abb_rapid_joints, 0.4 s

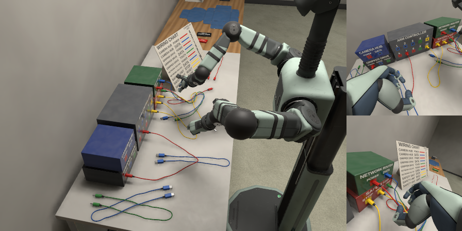R joints 117 7 35 94 70 13 88, 591 -236 957, 54 4 -84, 9 -100 1, 12, tips 14 22 90, 14 56 91, 5 37 62, -9 34 55. L joints 124 40 50 132 37 22 15, 436 81 980, -9 -54 -84, -96 -17 20, 12, tips 14 -22 90, 15 -57 92, 5 -37 62, -8 -34 55. Torso joints 762. Base. Camera 330 1032 1867, 17 -74 -65, -98 -22 -1
T_ROB_R: MoveAbsJ [116.5,7.3,35.2,93.7,70.0,13.3,87.7], vmax, fine, tool0;
T_ROB_R: g_MoveTo 11.6;
T_ROB_R: Set_thumb [14.3,22.4,90.0];
T_ROB_R: Set_index [14.4,56.2,91.2];
T_ROB_R: Set_middle [5.5,36.9,62.4];
T_ROB_R: Set_ring [-8.5,33.6,55.2];
T_ROB_L: MoveAbsJ [123.7,40.2,49.7,132.4,37.4,22.0,15.2], vmax, fine, tool0;
T_ROB_L: g_MoveTo 12.3;
T_ROB_L: Set_thumb [14.1,-22.0,90.3];
T_ROB_L: Set_index [14.5,-57.1,91.9];
T_ROB_L: Set_middle [5.2,-36.6,62.4];
T_ROB_L: Set_ring [-8.3,-33.8,55.5];
Set_torso [761.5];
Set_base [0.0,0.0,0.0];

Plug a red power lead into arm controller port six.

T_ROB_R: MoveAbsJ [119.6,10.6,33.0,103.9,61.8,19.5,77.0], vmax, fine, tool0;
T_ROB_R: g_MoveTo 12.4;
T_ROB_R: Set_thumb [14.3,21.8,90.4];
T_ROB_R: Set_index [14.1,56.7,91.6];
T_ROB_R: Set_middle [5.5,37.0,62.5];
T_ROB_R: Set_ring [-8.6,33.9,54.5];
T_ROB_L: MoveAbsJ [113.4,20.3,51.5,129.2,38.4,39.2,18.4], vmax, fine, tool0;
T_ROB_L: g_MoveTo 12.2;
T_ROB_L: Set_thumb [14.2,-21.9,90.3];
T_ROB_L: Set_index [14.5,-57.3,91.9];
T_ROB_L: Set_middle [5.2,-36.4,62.9];
T_ROB_L: Set_ring [-8.0,-33.9,56.0];
